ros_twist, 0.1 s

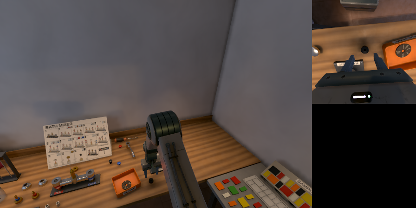R 578 70 67, 0 0 -100, -13 99 0, 59. Base. Camera 14 135 838, 88 -15 -45, -16 -99 0

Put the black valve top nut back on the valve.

twist: {linear: {x: -0.019, y: 0.009, z: -0.075}, angular: {x: -0.01, y: 0.01, z: 0.09}}
gripper: {position: 0.059}
cmd_vel: {linear: {x: 0.000, y: 0.000}, angular: {z: 0.00}}
